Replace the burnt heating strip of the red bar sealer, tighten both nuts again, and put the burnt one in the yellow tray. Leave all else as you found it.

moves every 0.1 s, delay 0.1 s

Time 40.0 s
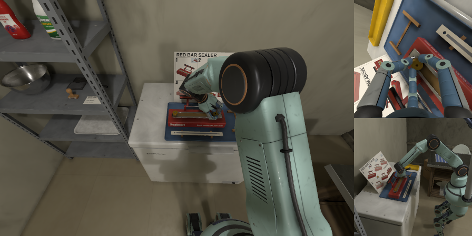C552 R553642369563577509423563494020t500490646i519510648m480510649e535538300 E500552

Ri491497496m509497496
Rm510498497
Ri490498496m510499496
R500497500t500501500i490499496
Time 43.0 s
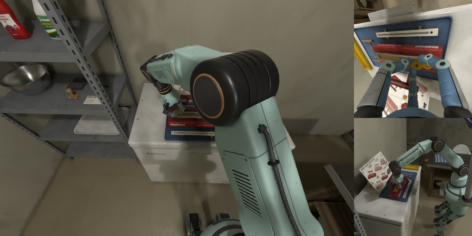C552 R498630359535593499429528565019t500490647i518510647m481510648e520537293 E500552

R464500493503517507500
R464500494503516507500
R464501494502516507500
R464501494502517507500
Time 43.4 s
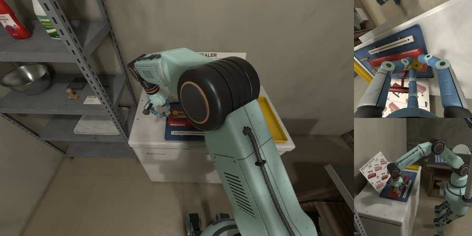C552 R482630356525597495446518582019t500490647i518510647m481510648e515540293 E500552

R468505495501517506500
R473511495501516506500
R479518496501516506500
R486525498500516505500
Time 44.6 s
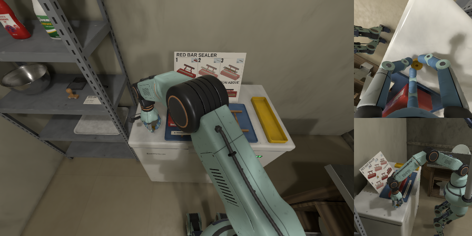C552 R466659353503599487498513599019t500490647i518510647m481510648e510553301 E500552

hold
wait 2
R500504500
R500508500
hold
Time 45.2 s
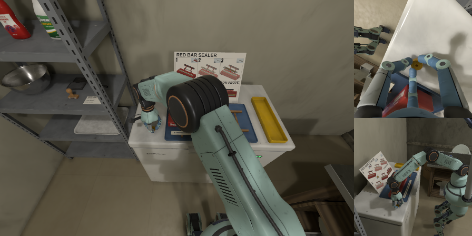C552 R466660353502599488498513599019t500490647i518510647m481510648e510554301 E500552

hold
hold
R500500500
Rt500496499i504502500m496502500
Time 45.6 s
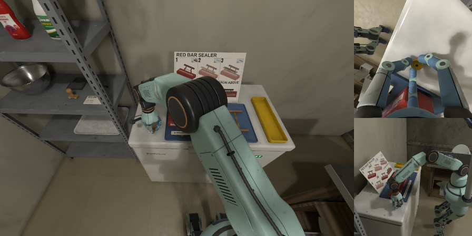C552 R466661353502599488498512599019t500490647i518510647m481510648e510554301 E500552

Ri504502499m496502499
Rt500495499
Rt500495499i504502499m496502499
Rt500495499i505503500m495503500
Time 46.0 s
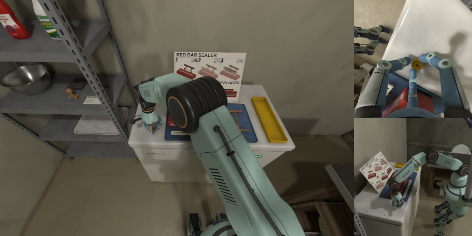C552 R466661353502599488498512599028t500485645i522512646m477512647e510554301 E500552

Rt500494500i505504501m495503500
Rt500493501i506504501m495503500
Rt500492501i504503500
Rt500492501m498502500
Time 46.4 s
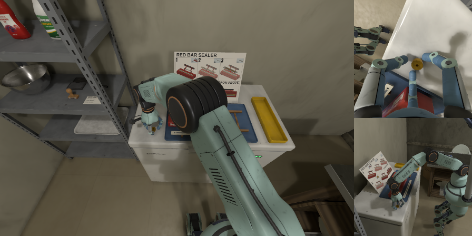C552 R466661353502599488498512599043t500477646i528516647m472516647e510554301 E500552

Rt500492501
Rt500492501
hold
Rt500497500
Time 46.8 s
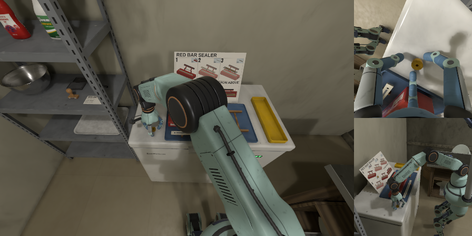C552 R466661353502599488498512599051t500467647i529517647m471517647e510554301 E500552

R500499500
R500492500
R500484500500503500500
R500474500501515499500
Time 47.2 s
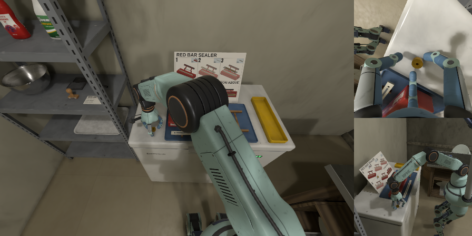C552 R466658353502599488499512599051t500466647i529517647m471517647e510552300 E500552

R500467499502529497500
R502462500502540496500
R505461502502547496500
R510465505503551496500
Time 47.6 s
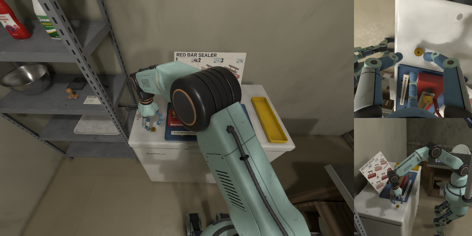C552 R467642354501600490553508584051t500466647i529517647m471517647e514544296 E500552

R514472508503551496500
R519481511502551496500
R524489514502551497500
R529495516503551498500
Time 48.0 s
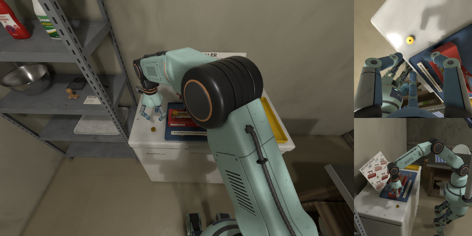C552 R475633359501600494597501523051t500466647i529517647m471517647e519539294 E500552

R532499517503551498500
R532501517502550498500
R530502518502548499500
R527502516503542500500
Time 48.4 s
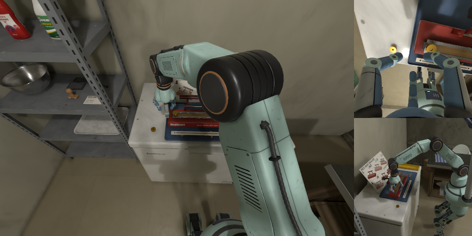C552 R489633366500600497586499449051t500466647i529517647m471517647e526537296 E500552

R523501512502535500500
R516500508501526499500
R510501506501517499500
R505501503501508500500
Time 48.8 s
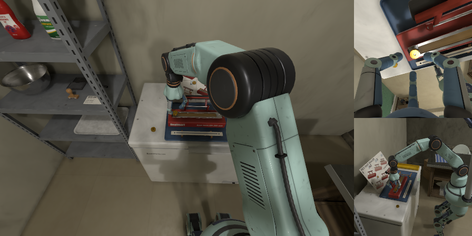C552 R497633371500600500559500419051t500466647i529517647m471517647e529537297 E500552

R501500501500502500500
R500500500
hold
hold
hold
